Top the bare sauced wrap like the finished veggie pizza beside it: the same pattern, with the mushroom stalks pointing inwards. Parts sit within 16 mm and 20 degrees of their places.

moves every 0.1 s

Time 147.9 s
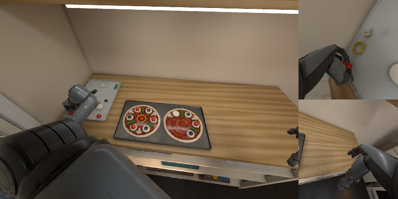C548 R611586281500600501571500570096t517487622i529606623m506607625r482607621e616550177 L390639353486598485588505453010t518473608i525437609m506456570r487460562e406602259 E538548

L528488510500507500500
L537491513499508500500
L548494516500510500500
L556497517500512500500
L561499515500512500500e508506524
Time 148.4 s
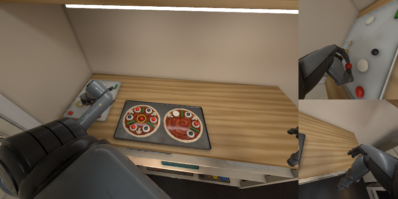C548 R611586281500600501571500570096t517487622i529606623m506607625r482607621e616550177 L414635361483598487578505438010t518473608i525437609m506456570r487460562e408604267 E538548

L564499514500513500500e510506526
L565499512500513499500e513508527
L565500510500513499500e516509527
L566500508500513499500e519508527
L566500505500513499500e522508527
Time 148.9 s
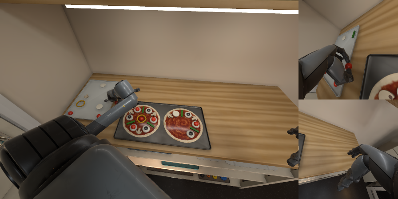C548 R611586281500600501571500570096t517487622i529606623m506607625r482607621e616550177 L450635367480598492561505421010t518473608i525437609m506456570r487460562e415608282 E538548

L566500502500513499500e524508526
L566500499500513499500
L566500497500514499500t499498499i500503499m500500499r500499499
L566500495500514499500
L565499492500513499500
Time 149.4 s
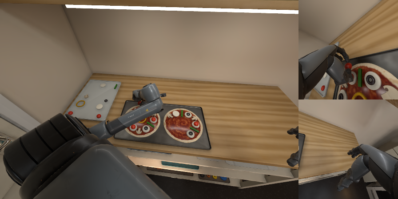C548 R611586281500600501571500570096t517487622i529606623m506607625r482607621e616550177 L486635365479598497539505408009t517473608i525437609m506456569r487459561e431612295 E538548

L565499489500513499500e533504519
L565500486500513499500e534502517
L563500485500513500500
L559500484500512499500
L554501483500511499500
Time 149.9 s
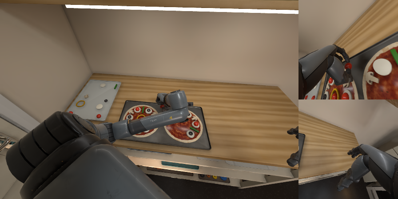C548 R611586281500600501571500570096t517487622i529606623m506607625r482607621e616550177 L520635358479598502516506402009t516472608i525437609m506456569r487459561e451614303 E538548

L546503484500510499500
L537504486500509499500
L528505489499507499500e515498503
L520505493500505499500
L511505496
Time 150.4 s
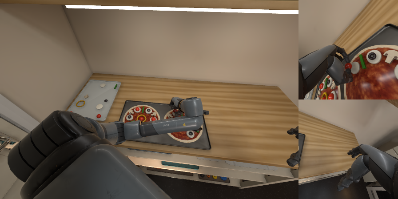C548 R611586281500600501571500570096t517487622i529606623m506607625r482607621e616550177 L537638352480598505503506400009t516472608i525437609m506456569r487459561e462613305 E538548

L504506498500501500500
hold
hold
hold
hold
L501504501
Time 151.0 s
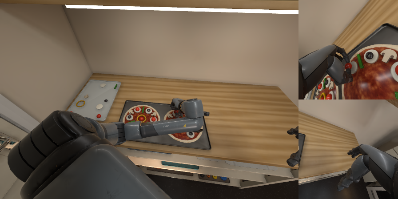C548 R611586281500600501571500570096t517487622i529606623m506607625r482607621e616550177 L538639352480598505503505400009t516472608i525437609m506456569r487459561e463613304 E538548

L502509501
L501509500
L500506500
L500503500
hold
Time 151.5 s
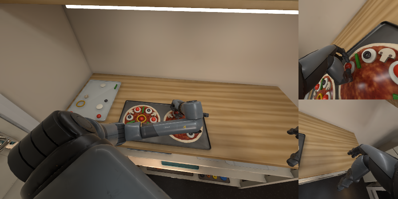C548 R611586281500600501571500570096t517487622i529606623m506607625r482607621e616550177 L538642352480598505503506400009t516472607i525437609m506456569r487459561e463614304 E538548

L500502500499501500500
hold
hold
hold
L499501500t501500500i500501500
Lt500501500i500499500
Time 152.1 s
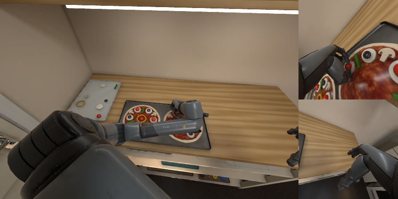C548 R611586281500600501571500570096t517487622i529606623m506607625r482607621e616550177 L538642352480598504502505400009t516472608i525437609m506456569r487459561e462614304 E538548

L500499500t500502500i500498500
L500497500t499503500i500497500
L500494500t500503500i500497500
L500490500t501506501i501492500m500500503r500501503
L499487500t501504500m500500504r500501504
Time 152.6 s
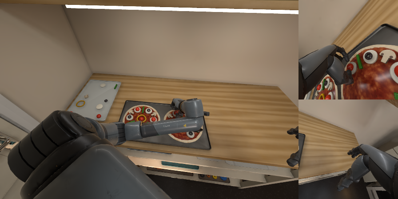C548 R611586281500600501571500570096t517487622i529606623m506607625r482607621e616550177 L538639352480598504502505400018t516478608i526431609m506456571r487460562e463613304 E538548

L497489501500499500500m500500504r500501504
L494491504500498500500i500499500m500500503r500500503
L487494508500496500500
L479497513500494499500
L469499518500492499500m500500501r500500501e481500502
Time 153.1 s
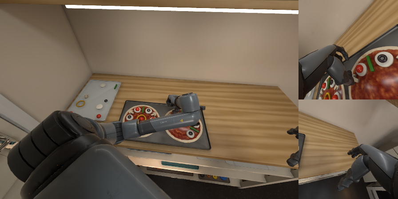C548 R611586281500600501571500570096t517487622i529606623m506607625r482607621e616550177 L531635356481598503509505401020t517479607i526428609m506456574r487460566e460613305 E538548

L462499520500491499500e477499501
L453500523500488498500e473499497
L447500525500486498500e470499495
L442500524500486498500
L440500522500486498500
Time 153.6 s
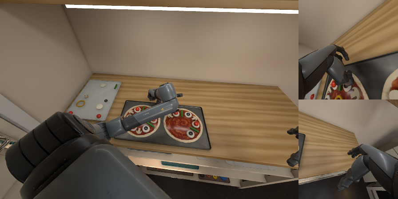C548 R611586281500600501571500570096t517487622i529606623m506607625r482607621e616550177 L503635369485599498533504406020t517479607i526428609m506457575r487460567e445613303 E538548

L439500519500485498500
L437500516500485499500e470496488
L436500513501485499500e470495487
L436500510501485499500e472496484
L435500506501485499500e474497481
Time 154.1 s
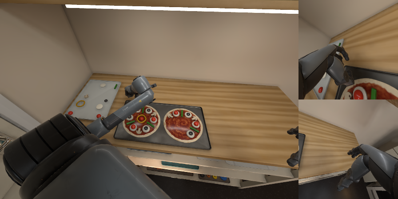C548 R611586281500600501571500570096t517487622i529606623m506607625r482607621e616550177 L469635376489599495558502418020t517479607i526428609m506457575r487460567e429611295 E538548

L435500502501485499500e476496479
L435500498501485499500e478496476
L435500495501485498500e480496475
L437501491501485498500e481496474
L437500487502485499500
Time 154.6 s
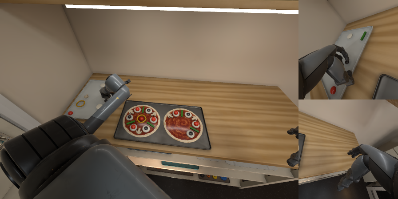C548 R611586281500600501571500570096t517487622i529606623m506607625r482607621e616550177 L434635373495600495578501438020t517479607i526428609m506457575r487460567e417609282 E538548

L437500484502485500500
L438500481501485500500
L439500478501485499500e489495472
L441500476502486499500e490494473
L446501475502486500500e493495474
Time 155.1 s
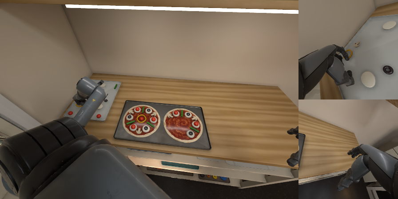C548 R611586281500600501571500570096t517487622i529606623m506607625r482607621e616550177 L400635362499600498592500462020t517479607i526428609m506457575r487460567e411606267 E538548

L452502475501487500500e496496477
L459503478501490500500e498497481
L466504481501491500500e499497484
L475504485501493500500
L483505489501495500500
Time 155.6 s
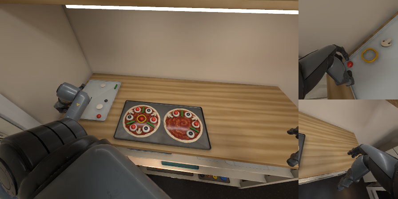C548 R611586281500600501571500570096t517487622i529606623m506607625r482607621e616550177 L382637352500600500598500478020t517479607i526428609m506457575r487460567e410605257 E538548

L490506494500497500500
L496505498500498500500
L500503499
L501501500
hold
hold
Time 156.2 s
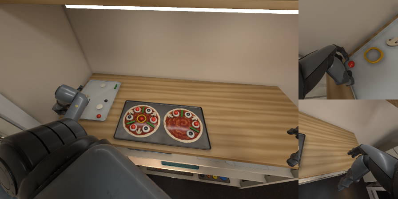C548 R611586281500600501571500570096t517487622i529606623m506607625r482607621e616550177 L380639351500600500598500481020t517479607i526428609m506457575r487460567e410605256 E538548

L500503501
L499507501
L499508501
L500506500
L503504499
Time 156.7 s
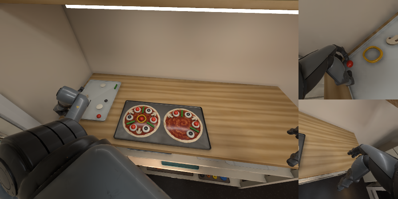C548 R611586281500600501571500570096t517487622i529606623m506607625r482607621e616550177 L380641351500600500598500481020t517479607i526428609m506457575r487460567e411606256 E538548

L506502497
L508501496
L508501496
L509501496i500499501
L510501495
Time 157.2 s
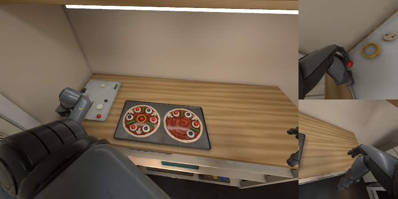C548 R611586281500600501571500570096t517487622i529606623m506607625r482607621e616550177 L383642349500600500598500481020t517479607i526428609m506457575r487460567e413607254 E538548

L511502495
L511502495e501500495
L507501496
L502500499
L498498501
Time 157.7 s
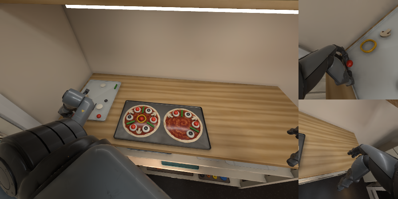C548 R611586281500600501571500570096t517487622i529606623m506607625r482607621e616550177 L388642347500600500598500481021t517479607i526428609m506457575r487460567e413607252 E538548

L495496503
L494494503
L495493502
L497495501
L498497501
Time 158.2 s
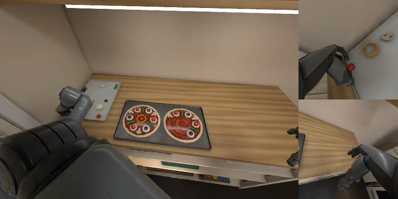C548 R611586281500600501571500570096t517487622i529606623m506607625r482607621e616550177 L385639348500600500598500481021t517479607i526427609m506457575r487460567e412606253 E538548

L499498501
hold
hold
hold
L499503500500496500500t501501500
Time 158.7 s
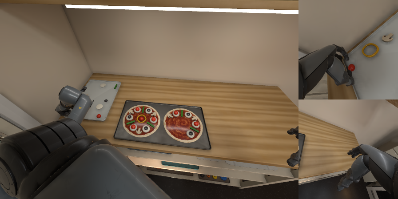C548 R611586281500600501571500570096t517487622i529606623m506607625r482607621e616550177 L385639349500600500598500481021t517479607i526427609m506457575r487460567e412606254 E538548

L499506500500493500500
L499507500500492500500t500501500
L499508500500492500500
L499509500
L499510499
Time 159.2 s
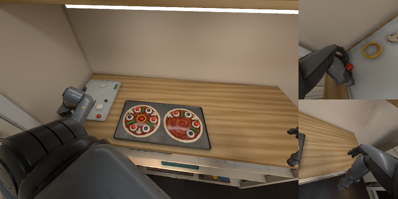C548 R611586281500600501571500570096t517487622i529606623m506607625r482607621e616550177 L384643349500600500600500493022t517480607i526427609m506457575r487460567e414608257 E538548

L500508499
L500505500
L500503500
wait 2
Lt500495500i499505500
hold
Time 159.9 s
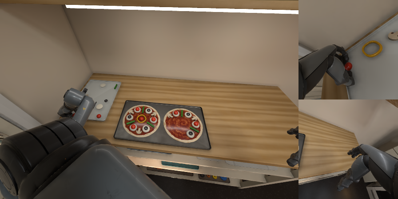C548 R611586281500600501571500570096t517487622i529606623m506607625r482607621e616550177 L384645349500600500600500493021t517480607i526428609m506457575r487460567e415609256 E538548

hold
Li499504500
Li499504500
Lt500498500i499504500
Lt500497500i499504500
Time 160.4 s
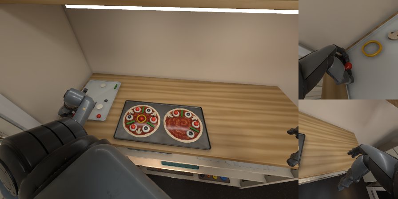C548 R611586281500600501571500570096t517487622i529606623m506607625r482607621e616550177 L384645349500600500600500493013t517475607i526436608m506457575r487460567e415609256 E538548

Lt500496501i499504501
Lt501500500i500501500
Lt500499499m500500498r500500498
Lt501498499i500502499m500500497r500500497
Lt500497500
Lm500500497r500500497
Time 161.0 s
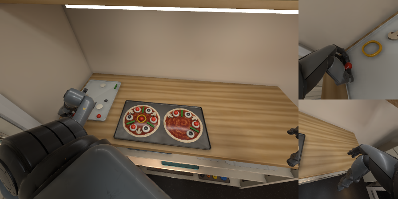C548 R611586281500600501571500570096t517487622i529606623m506607625r482607621e616550177 L384645349500600500600500493010t517473607i525437608m506456572r487460564e415609256 E538548

hold
hold
Lm500500498r500499499
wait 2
L500498500
L500495500
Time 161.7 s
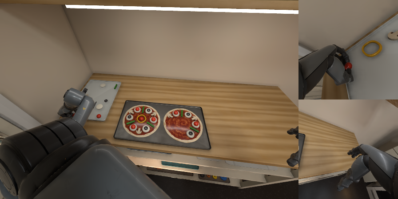C548 R611586281500600501571500570096t517487622i529606623m506607625r482607621e616550177 L384644349500600500600500493010t517473608i525437609m506456569r487459562e415609256 E538548

L499491501i500503499
L501489501e495497502
L507487505500504500500
L514486510500508500500i500503499
L523488517500513500500
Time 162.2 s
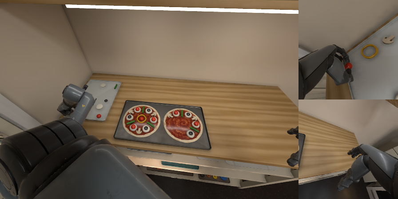C548 R611586281500600501571500570096t517487622i529606623m506607625r482607621e616550177 L387638351500600500599500487010t517473608i525437609m506456569r487459562e413608258 E538548

L532491524500516500500
L542494529500520500500e497499517
L549495532500523500500e496498519
L555497531500524499500e499499521
L558499530500525499500e501500522
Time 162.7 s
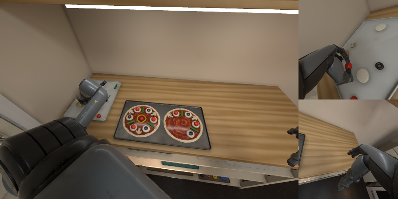C548 R611586281500600501571500570096t517487622i529606623m506607625r482607621e616550177 L411635366500600499587500451009t517473608i525437609m506456569r487459562e412607267 E538548

L560500527501526499500e502500522
L562500524501526499500e503500522
L563499520500526499500
L564499515500526499500
L566500510501526499500
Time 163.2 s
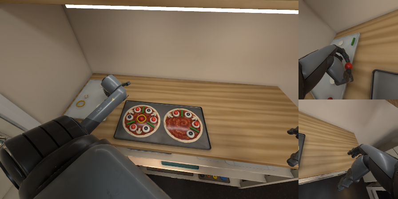C548 R611586281500600501571500570096t517487622i529606623m506607625r482607621e616550177 L445635378500600499553500415009t517473608i525437609m506456569r487459562e414607280 E538548

L566500506501526499500
L566500500500526499500e507499520
L566500495500526499500
L565499490500526499500
L565499484500526499500
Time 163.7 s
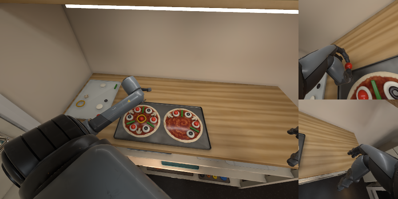C548 R611586281500600501571500570096t517487622i529606623m506607625r482607621e616550177 L481635377499600500507500400009t517473608i525437609m506456569r487459562e420608291 E538548

L563499479500526499500
L561500475500526499500e511500514
L559500470500526499500e511500513
L557499467500526498500e513501512
L556499463499526498500
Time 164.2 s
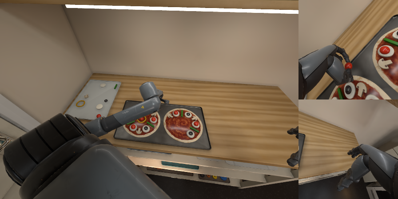C548 R611586281500600501571500570096t517487622i529606623m506607625r482607621e616550177 L514635363499600500459500409009t517473608i525437609m506456569r487459562e427608299 E538548

L554500461500526499500
L549501461500525499500
L544502462499523499500
L536505466499519499500
L529506472500516499500
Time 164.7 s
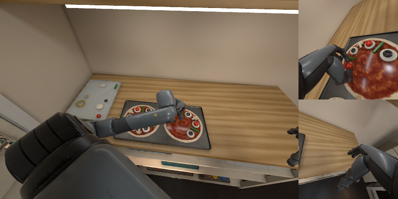C548 R611586281500600501571500570096t517487622i529606623m506607625r482607621e616550177 L539637343500600500424500435009t517473608i525437609m506456569r487459562e436610304 E538548

L521507478500512499500
L514508484499509499500
L507508492499506499500
L503506498500503500500
L500504500500501500500
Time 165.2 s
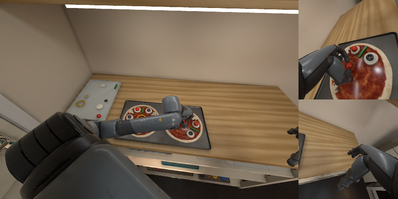C548 R611586281500600501571500570096t517487622i529606623m506607625r482607621e616550177 L546641336500600500415500447009t517473608i525437609m506456569r487459562e439610305 E538548

hold
hold
hold
L500504500
L501509500
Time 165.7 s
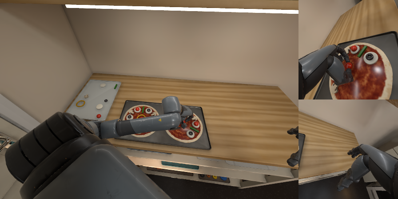C548 R611586281500600501571500570096t517487622i529606623m506607625r482607621e616550177 L546642336500600500415500447009t517473608i525437609m506456569r487459562e439610304 E538548

L501510500
L500507500
hold
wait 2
L500500500t500499500i500501500
Lt500501500i500499500
